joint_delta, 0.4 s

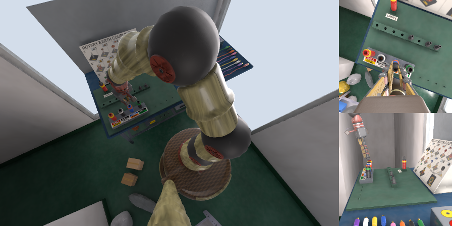R joints -23 0 31 108 0 30 0, 504 203 1041, 18 8 -98, 40 -92 0, 14. Torso joints 268. Camera 29 165 1736, 36 -20 -91, -48 -88 0

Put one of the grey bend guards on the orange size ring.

R500501502500500497500494
